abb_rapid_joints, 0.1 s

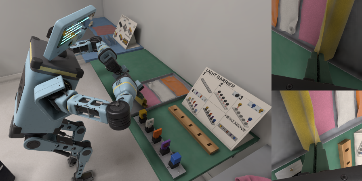R joints 133 57 -104 127 -119 73 -15, 531 -245 106, 55 0 -84, 84 1 55, 2. L joints 125 8 -93 103 -121 91 7, 528 -37 108, 56 1 -83, -83 -2 -56, 2. Torso joints 348. Base. Camera 122 -986 830, 35 70 -62, 89 -45 0
T_ROB_R: MoveAbsJ [133.1,57.5,-103.7,126.5,-119.3,72.6,-15.4], vmax, fine, tool0;
T_ROB_R: g_MoveTo 2.4;
T_ROB_L: MoveAbsJ [124.7,8.0,-93.2,102.9,-120.9,90.6,7.0], vmax, fine, tool0;
T_ROB_L: g_MoveTo 2.3;
Set_torso [347.8];
Set_base [0.0,0.0,0.0];

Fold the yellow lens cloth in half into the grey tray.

T_ROB_R: MoveAbsJ [132.2,57.7,-105.0,127.8,-120.0,72.6,-14.2], vmax, fine, tool0;
T_ROB_R: g_MoveTo 0.3;
T_ROB_L: MoveAbsJ [123.3,8.0,-94.1,104.6,-121.7,90.7,8.8], vmax, fine, tool0;
T_ROB_L: g_MoveTo 0.7;
Set_torso [349.2];
